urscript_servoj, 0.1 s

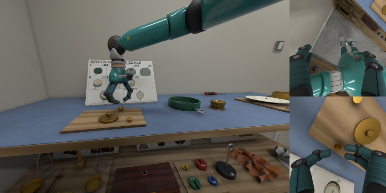R joints 113 67 -95 88 -78 75 123, 563 -247 49, 0 -1 -100, -18 98 -1, 30, tips 0 -24 129, 12 23 131, -12 23 131. L joints 154 84 -74 112 -40 114 -16, 302 217 398, 0 0 -100, 0 -100 0, 126, tips 0 75 145, 12 -74 147, -12 -74 147. Torso joints 412. Base. Head -40 13. Camera 171 -60 173, 75 -63 -22, -64 -77 0
servoj([1.9728, 1.1614, -1.6525, 1.5406, -1.3597, 1.3136, 2.1516]) # right
rq_move(195) # right
set_thumb([0.000, -0.024, 0.129]) # right
set_index([0.012, 0.023, 0.131]) # right
set_middle([-0.012, 0.023, 0.131]) # right
servoj([2.6821, 1.4718, -1.2906, 1.9594, -0.6939, 1.9970, -0.2773]) # left
rq_move(0) # left
set_thumb([0.000, 0.075, 0.145]) # left
set_index([0.012, -0.074, 0.147]) # left
set_middle([-0.012, -0.074, 0.147]) # left
set_torso([0.412])
set_base([0.000, 0.000, 0.0000])
set_head([-0.6974, 0.2267])

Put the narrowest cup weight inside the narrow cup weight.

servoj([1.9704, 1.1617, -1.6521, 1.5421, -1.3619, 1.3109, 2.1522]) # right
rq_move(194) # right
set_thumb([0.000, -0.025, 0.129]) # right
set_middle([-0.012, 0.022, 0.130]) # right
set_base([0.000, 0.000, -0.0001])
set_head([-0.6953, 0.2260])
